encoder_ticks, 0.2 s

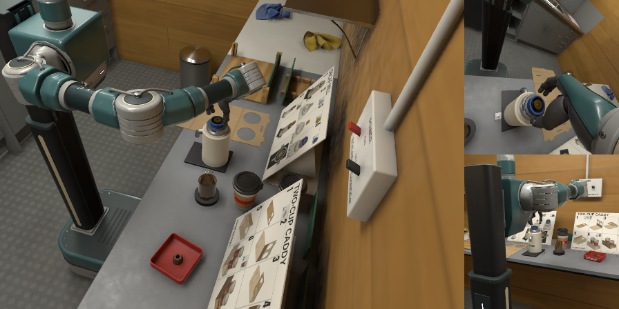R joints 97 15 -98 74 -45 85 91, 489 70 213, -1 0 -100, -81 59 0, 56, tips 15 11 125, 24 81 126, 6 82 126, -10 43 57, -22 41 52. Torso joints 691. Base. Camera 689 -745 912, -12 68 -72, 96 25 8
3148,2223,936,2885,1536,3016,3080,56,15,11,125,24,81,126,6,82,126,-10,43,57,-22,41,52,691,0,0,2048

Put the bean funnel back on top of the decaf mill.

3150,2193,944,2816,1515,3193,2867,85,15,-5,125,24,98,126,6,98,126,-10,40,62,-21,39,56,691,0,0,2048
